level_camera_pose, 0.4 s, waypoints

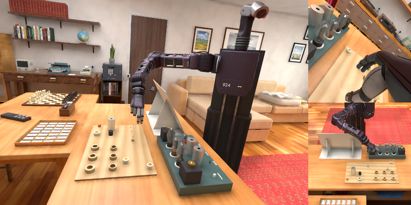R -44 310 758, 0 100 0, 10 0 -100, 55, tips 12 5 105, 20 73 105, 5 74 106, -8 34 55, -18 33 50. Base. Camera 1259, 2 28 96, 100 -8 0
R489577440500600500510500400055t500500500i500500500m500500500r500500500l500500500 B500500500

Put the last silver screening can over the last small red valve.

R456583465500600500462500408056
